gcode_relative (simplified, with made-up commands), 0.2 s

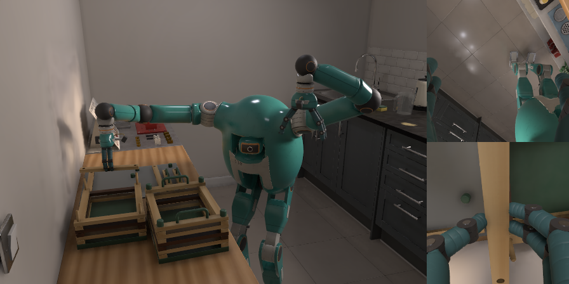R 575 -444 977, 4 2 -100, 80 60 4, 20, tips 0 -19 144, 12 18 146, -12 17 147. L 399 313 1169, 0 0 -100, 0 -100 0, 126, tips 0 75 145, 12 -74 147, -12 -74 147. Base. Camera 1659 639 1552, -84 -45 -31, -47 88 -2

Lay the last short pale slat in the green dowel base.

T1 G91 G1 X7.8 Y8.1 Z-2.9 A0.2 B0.3 C3.5 S4.5
